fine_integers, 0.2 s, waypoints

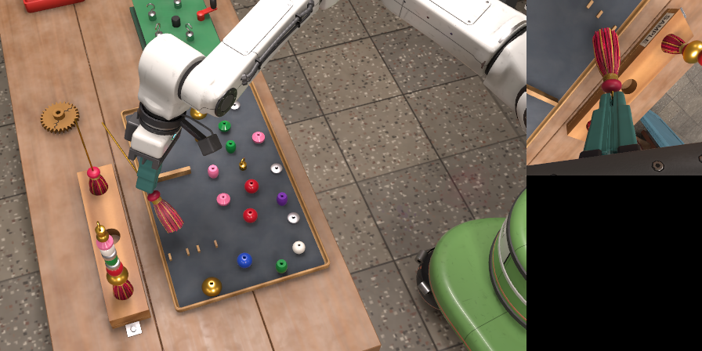R 865 -287 139, 35 10 -93, 66 68 31, 2. Base. Camera 996 369 1095, -26 -50 -83, -89 46 0
86511,-28682,13917,11010,26136,3273,167,0,0,0

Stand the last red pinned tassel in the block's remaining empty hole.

87788,-28702,14207,9144,25880,2405,0,-12,3,0
